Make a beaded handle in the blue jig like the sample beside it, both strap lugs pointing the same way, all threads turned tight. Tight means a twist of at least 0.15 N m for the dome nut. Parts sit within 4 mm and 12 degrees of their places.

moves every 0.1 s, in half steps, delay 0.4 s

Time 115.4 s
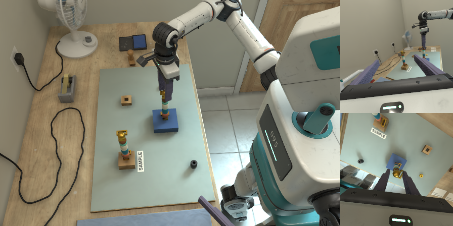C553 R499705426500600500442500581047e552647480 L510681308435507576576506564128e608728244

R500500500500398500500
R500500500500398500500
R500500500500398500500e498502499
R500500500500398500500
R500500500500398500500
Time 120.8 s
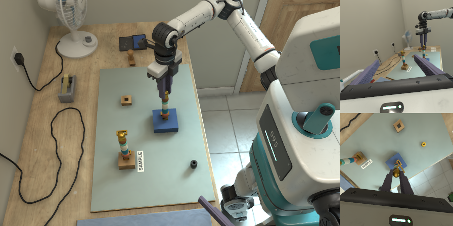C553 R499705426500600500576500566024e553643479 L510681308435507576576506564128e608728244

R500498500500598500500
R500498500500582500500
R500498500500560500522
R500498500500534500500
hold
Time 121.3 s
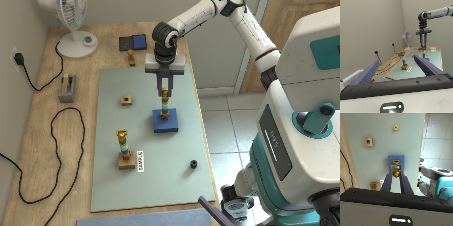C553 R499705426500600500597500476024e554640478 L510681308435507576576506564128e608728244

hold
hold
hold
R500502500502498500500
R500502498502486500500
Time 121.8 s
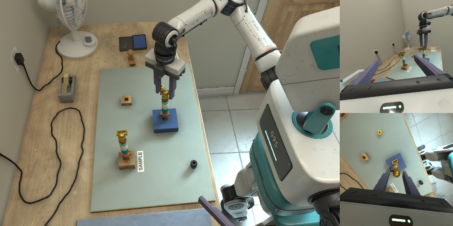C553 R499705426500600499586500449046e555639477 L510681308435507576576506564128e608728244

R500502498500470500500e500498498
R500500500500440500500
R500500500500412500500
R500502500500400500500
R500500500500398500500e497510505
R500500500500398500500
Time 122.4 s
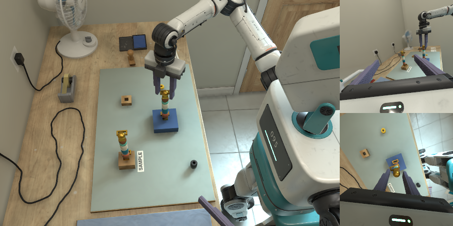C553 R499705426500600500596500473046e554639477 L510681308435507576576506564128e608728244

R500500500500398500500
R500500500500398500500
R500500500500398500500e499508502
R500500500500398500500
R500500500500398500500
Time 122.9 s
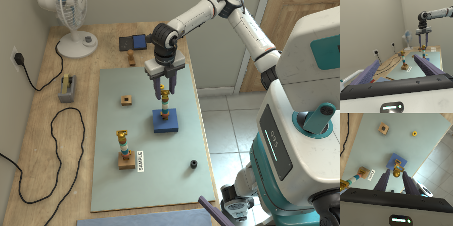C553 R499705426500600500577500564046e553643478 L510681308435507576576506564128e608727244

R500500500500398500500e499508502
R500500500500398500500
R500500500500398500500
R500500500500398500500
R500500500500398500500e499506502
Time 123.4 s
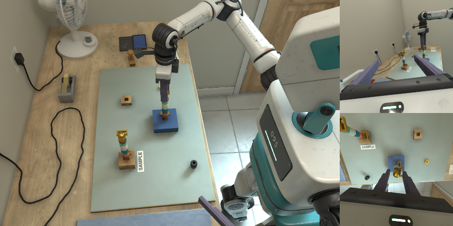C553 R499705426500600500490500600046e552646479 L510681308435507576576506564128e608728244

R500500500500398500500
R500500500500398500500
R500500500500398500500e498506500
R500500500500398500500
R500500500500398500500
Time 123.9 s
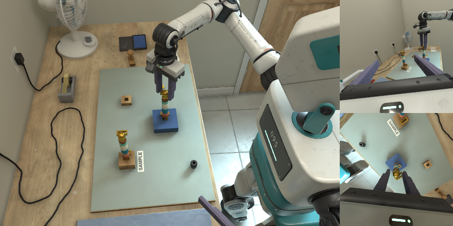C553 R499705426499600500412499547046e551648480 L510681308435507576576506564128e608728244

R500500500500398500500
R500500500500398500500e498502499
R500500500502398500500
R500498500500398500500
R500500500500398500500
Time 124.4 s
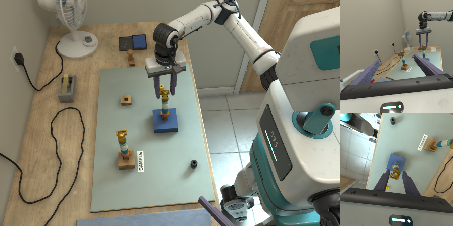C553 R499705426499600500412499453046e550651480 L510681308435507576576506564128e608728244

R500502500500398500500e496506499
R500500500502398500500
R500500500500400500500
R500500500500416500500e500502500
R500500500500440500500
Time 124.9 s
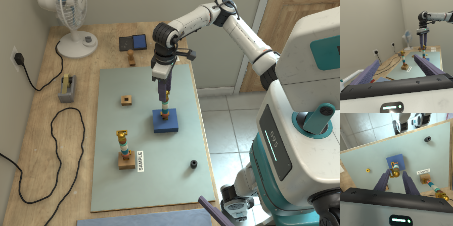C553 R499705426500600500489500401046e549653480 L510681308435507576576506564128e608728244

R500500498500468500500
R500500500
R500500500500498500500
R500500500500500500460
R500500500500500500460
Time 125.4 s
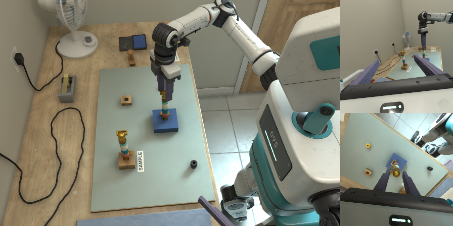C553 R499705426500600500554500416046e549654480 L510681308435507576576506564128e608728244

R500500500500500500460
hold
hold
R500500500500500500475
hold
hold
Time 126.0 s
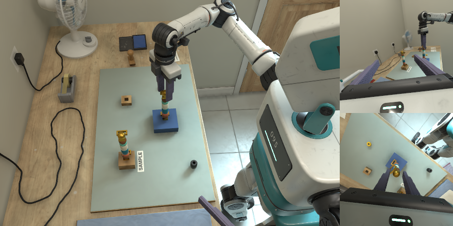C553 R499705426500600500554500416025e549654480 L510681308435507576576506564128e608728244

R500500500500526500500
R500500500500554500500
R500500500500580500500
R500500500500598500500e504488499
R500500500500606500500
R500500500500606500500
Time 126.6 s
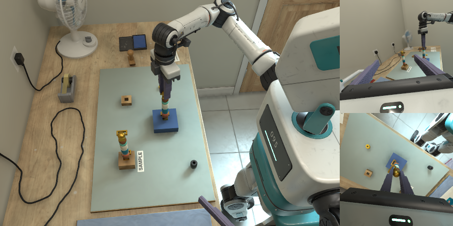C553 R499705426500600500536500407024e549654480 L510681308435507576576506564128e608728244

R500500500500608500500
R500500500500608500500e504488499
R500500500500608500500
R500500500500608500500
R500500500500608500500
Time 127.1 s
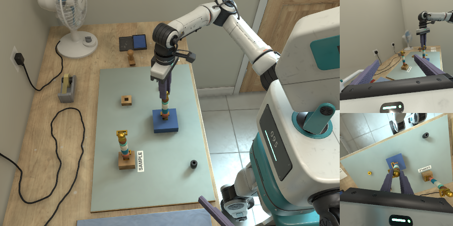C553 R499705426500600500442500419024e550652480 L510681308435507576576506564128e608728244

R500500500498608500500e506488499
R500500500498608500500
R500500498500608500500
R500500498500608500500
R500500500498608500500e506488499
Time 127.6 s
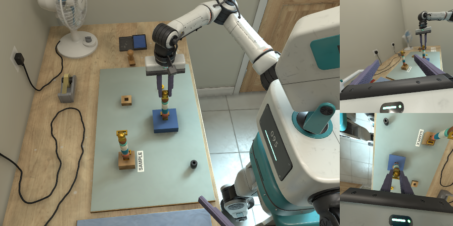C553 R499705426500600500400500508024e551649480 L510681308435507576576506564128e608728244

R500500500498608500500
R500500500500608500500
R500500498500606500500
R500500498498608500500e506488499
R500500500498608500500
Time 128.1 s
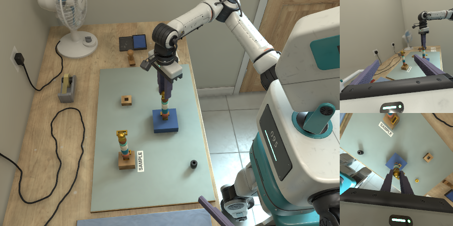C553 R499705426500600500456500590024e552646479 L510681308435507576576506564128e608728244

R500500500498608500500
R500500498500608500500e505488497
R500500498500608500500
R500500500500608500500
R500500500498608500500e508486498
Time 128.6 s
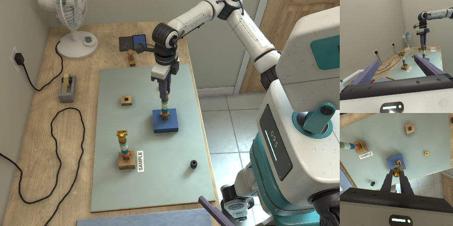C553 R499705426500600500554500584024e552644479 L510681308435507576576506564128e608728244

R500500500500608500500
R500500500500604500500
R500500500500586500500
R500498500500564500522
R500498500500536500500
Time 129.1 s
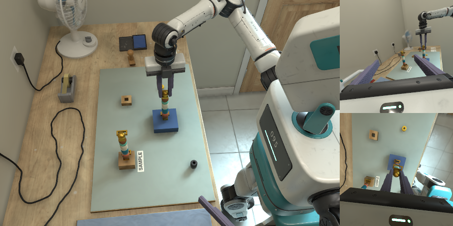C553 R499705426500600500599500487024e554640477 L510681308435507576576506564128e608728244

hold
hold
hold
hold
R500502500500498500500
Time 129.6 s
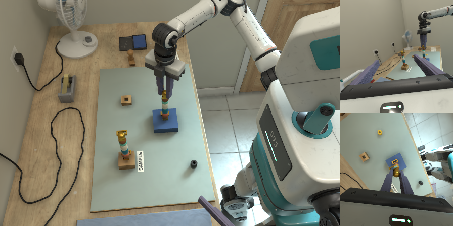C553 R499705426500600500586500449045e554639477 L510681308435507576576506564128e608728244

R500502500500486500500
R500502500500470500500
R500502500500440500500e498502500
R500500500500412500500
R500498500500400500500
R500500500500398500500
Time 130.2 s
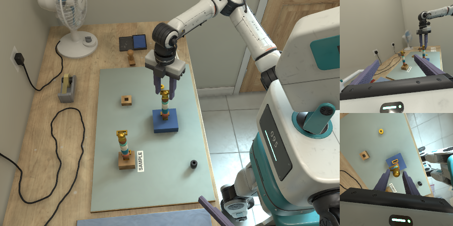C553 R499705426500600500591500459046e554640477 L510681308435507576576506564128e608728244

R500500500500398502500e499508502
R500500500500400502500
R500500500500400500500
R500500500500398500500
R500500500500398500500e497510503
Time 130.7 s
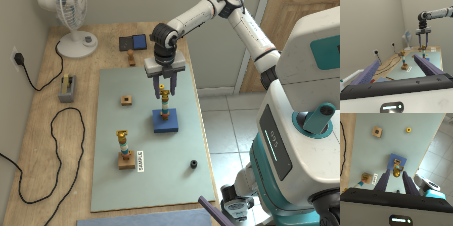C553 R499705426500600500588500548046e553642478 L510682308435507576576506564128e608728244

R500500500500398500500
R500500500500398500500
R500502500500398500500e499506502
R500500500500398500500
R500498500500398500500
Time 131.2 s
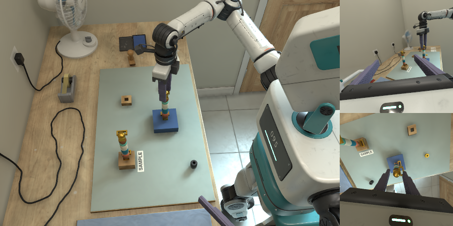C553 R499705426500600500510500599046e552645479 L510681308435507576576506564128e608728244

R500500500500398500500
R500502500500398500500e498506500
R500502500500400500500
R500498500500400500500
R500500500500398500500
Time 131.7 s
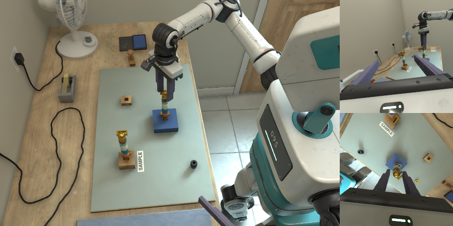C553 R499705426500600500417500556046e551648480 L510681308435507576576506564128e608728244

R500500500500398500500e498504500
R500500500500398500500
R500500500500398500500
R500500500500398500500e498506500
R500500500500398500500
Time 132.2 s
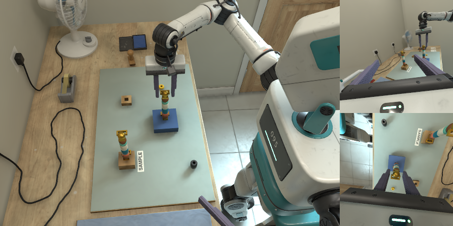C553 R499705426500600500407500464046e550650480 L510681308435507576576506564128e608728244

R500500500500398500500
R500500500500400500500e498502499
R500500500500400500500
R500500500500400500500
R500500500500416500500
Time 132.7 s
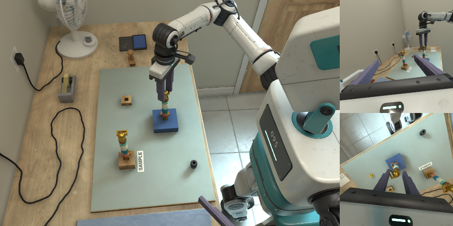C553 R499705426500600499478499402046e550653480 L510681308435507576576506564128e608728244

R500500500500440502500
R500500500500468502500
hold
hold
R500500500500500500460
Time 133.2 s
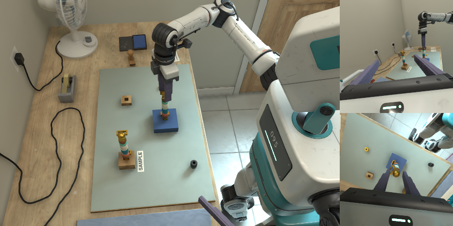C553 R499705426500600499550500414046e549654480 L510681308435507576576506564128e608728244

R500500500500500500460
R500500500500500500460
hold
R500500500500500500467
hold
hold
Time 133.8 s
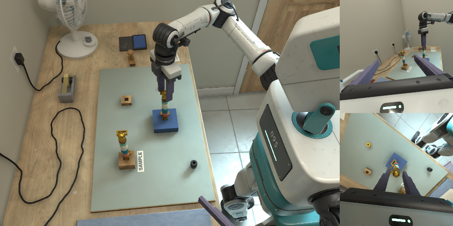C553 R499705426500600500552500415033e549654480 L510681308435507576576506564128e608728244

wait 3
R500500500500524500500
R500500500500554500500e501490498
R500500500500580500500
R500500500500598500500
R500500500500604498500e501490498
R500500500500606498500
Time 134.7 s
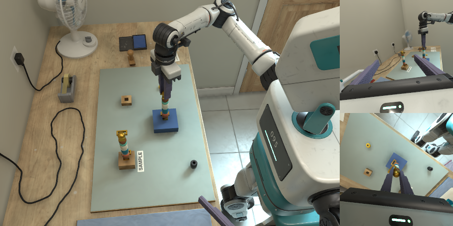C553 R499705426499600500540500408023e549653480 L510681308435507576576506564128e608728244

R500500500500608500500
R500500500500608500500
R500500500500608500500e504490499
R500500500500606500500
R500500500500606500500
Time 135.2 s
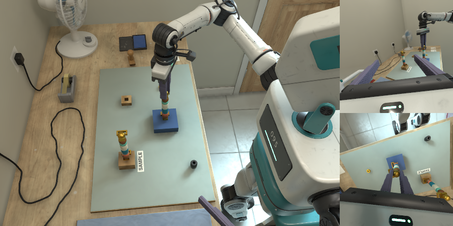C553 R499705426500600500441500419023e550652480 L510681308435507576576506564128e608728244

R500500500500608500500e504490499
R500500500500608500500
R500500500500608500500
R500500500500606500500e506490501
R500500500500606500500
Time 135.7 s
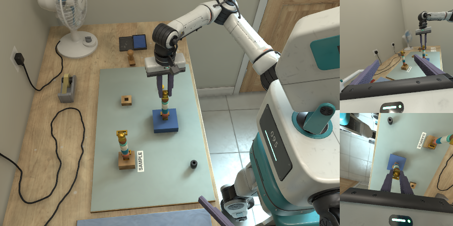C553 R499705426500600500400500509023e550649480 L510681308435507576576506564128e608728244

R500500498500608500500
R500500498500608500500e506488499
R500500500498608500500
R500500500498608500500
R500500500500606500500
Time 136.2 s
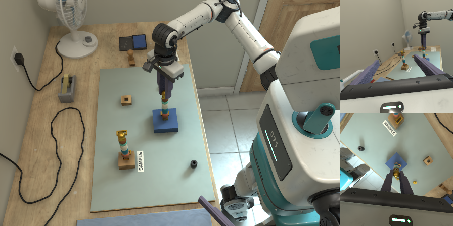C553 R499705426500600500447500585023e551647479 L510681308435507576576506564128e608728244

R500500498500606500500e505484497
R500500498500608500500
R500500498500608500500
R500500500500606500500
R500500500498606500500e508486498
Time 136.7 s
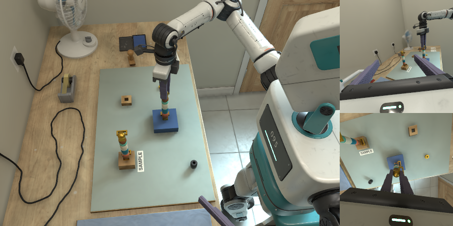C553 R499705426500600500554500584023e552644479 L510681308435507576576506564128e608728244

R500500500500608500500
R500500500500604500500
R500498500500586500500
R500498500500564500523
R500498500500536500500
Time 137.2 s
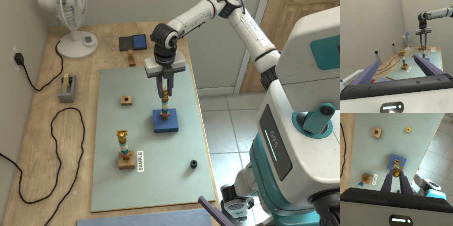C553 R499705426500600500600500498023e554640478 L510681308435507576576506564128e608728244

hold
R500500500
R500502500500498500500
R500502500500486500500
R500500500500470500500e502498500
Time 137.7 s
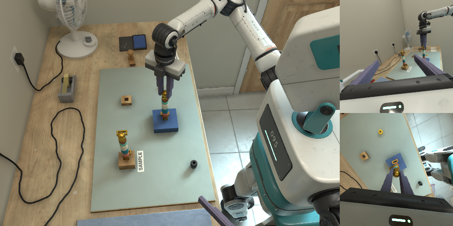C553 R499705426500600500586500450042e554639477 L510681308435507576576506564128e608728244

R500500500500440500500
R500500500500412500500
R500502500500402500500
R500500500500400500500e497510503
R500500500500400500500
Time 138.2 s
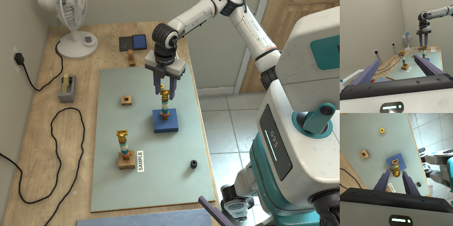C553 R499705426500600500594500466046e554640477 L510681308435507576576506564128e608728244

R500500500500398500500
R500500500500398500500e499510504
R500500500500400502500
R500500500500400502500
R500500500500398500500e497508503
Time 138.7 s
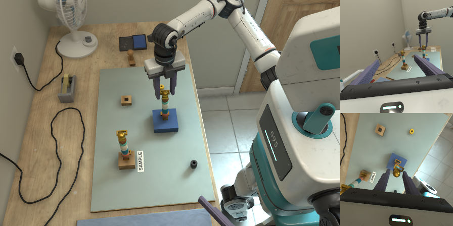C553 R499705426500600500583500556046e553643478 L510681308435507576576506564128e608728244

R500500500500398500500
R500500500500400500500
R500502500500400500500
R500500500500400500500e498504500
R500500500500400500500
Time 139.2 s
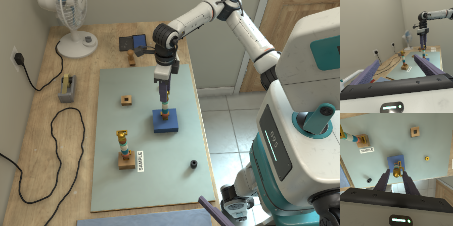C553 R499705426500600500501500600046e552646479 L510681308435507576576506564128e608727244

R500498500500398500500
R500500500500398500500
R500500500500400500500e500502500
R500500500500400500500
R500500500500398500500
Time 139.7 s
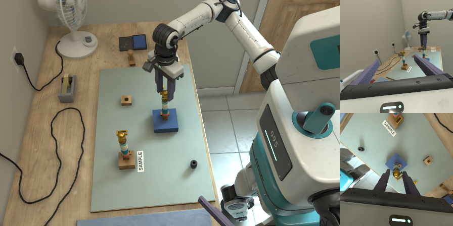C553 R499705426500600500418500558046e551649480 L510681308435507576576506564128e608728244

R500502500500398500500
R500500500500400500500
R500500500502400500500e498502499
R500500500502400500500
R500500500500398500500
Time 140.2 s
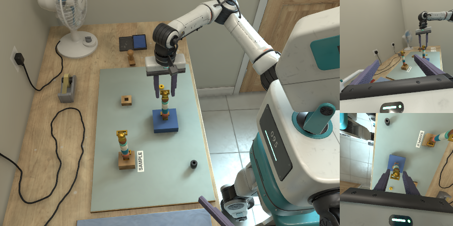C553 R499705426500600500406500465046e550651480 L510681308435507576576506564128e608728244

R500500500500398500500
R500500500500400500500e498502500
R500500500500402500500
R500500500500418500500
R500500502500440500500
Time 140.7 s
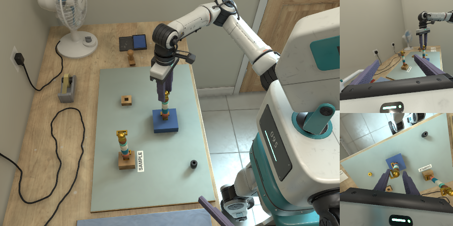C553 R499705426500600500475500403046e549653480 L510681308435507576576506564128e608728244

R500500500500468500500
R500500500500490500500
hold
R500500500500500500460
R500500500500500500460
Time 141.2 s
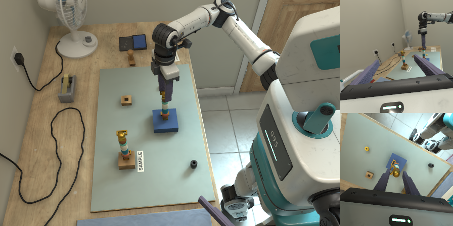C553 R499705426500600500547500412046e549654480 L510681308435507576576506564128e608728244

R500500500500500500460
R500500500500500500466
hold
hold
hold
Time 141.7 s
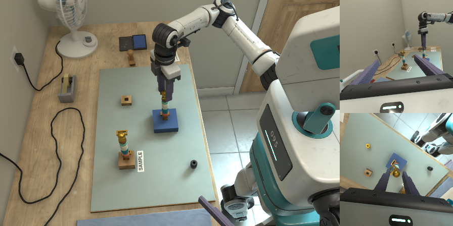C553 R499705426500600500549500413025e549654480 L510681308435507576576506564128e608728244

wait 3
R500500500500526500500
R500500500500554500500e504490499
R500500500500578500500
R500500500500596500500
R500500500500602500500
R500500500500604500500e501490498
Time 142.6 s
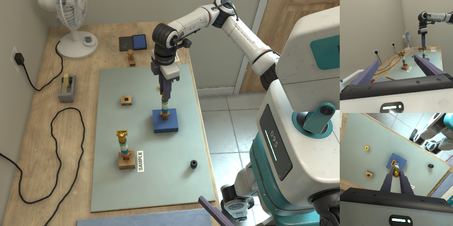C553 R499705426500600500531500405024e549653480 L510681308435507576576506564128e608728244

R500500500500606500500
R500500500500606500500
R500500500500606500500e503488497
R500500500500606500500
R500500500500606500500
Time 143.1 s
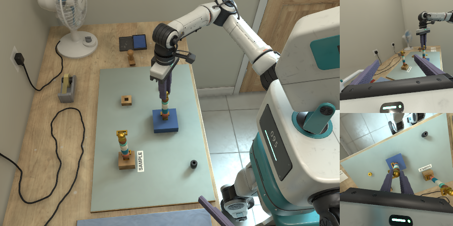C553 R499705426500600500439500420024e550652480 L510681308435507576576506564128e608728244

R500500500500606500500
R500500500500606500500e504490499
R500500500500606500500
R500500500500606500500
R500500500498606500500e504492499
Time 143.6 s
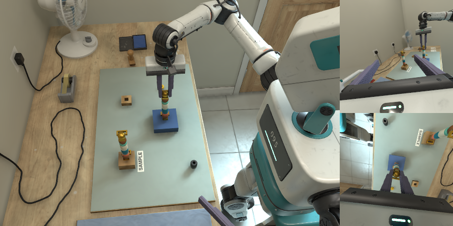C553 R499705426500600500400500509024e550650480 L510681308435507576576506564128e608728244

R500500498498606500500
R500500498500604500500
R500500498500604500500e503488497
R500500500498606500500
R500500500498606500500
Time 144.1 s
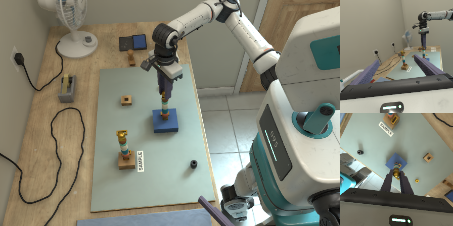C553 R499705426500600500464500593024e551647479 L510681308435507576576506564128e608728244

R500500500498606500500e505486497
R500500498500606500500
R500500498500606500500
R500500500498606500500
R500500500498606500500e508486498
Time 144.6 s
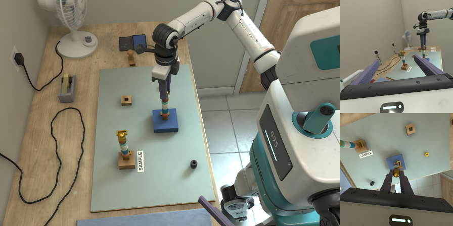C553 R499705426500600500551500586024e553644479 L510681308435507576576506564128e608728244

R500498500500606500500
R500498500500604500500
R500498500500588500500
R500500500500564500500
R500500500500536500500
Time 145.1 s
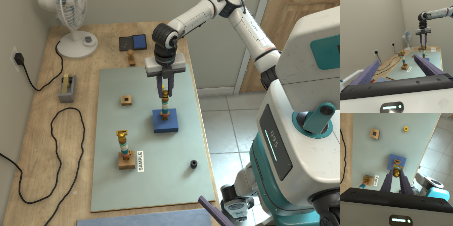C553 R499705426500600500600500493024e554641478 L510681308435507576576506564128e608728244

hold
hold
R500500500500502500523
hold
hold
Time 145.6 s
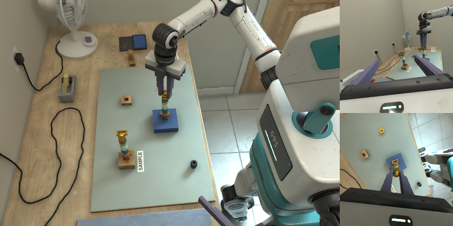C553 R499705426500600500589500455023e554640478 L510681308435507576576506564128e608728244

hold
hold
hold
hold
hold
R504478499500500500504
